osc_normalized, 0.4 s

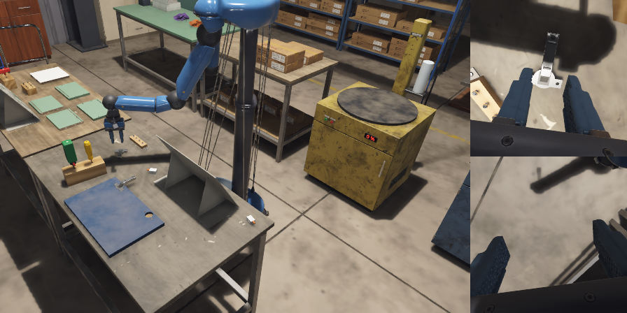R 185 -581 115, 0 0 -100, 0 100 0, 94. L 556 301 113, 0 -1 -100, 98 20 0, 36. Base. Camera -23 1864 1166, -2 -81 -59, -100 0 4

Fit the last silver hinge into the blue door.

[0.000, 0.000, 0.000, 0.000, 0.000, 0.000, -1.00, -0.013, 0.011, -0.234, 0.000, 0.000, 0.000, 0.23, 0.000, 0.000, 0.000]
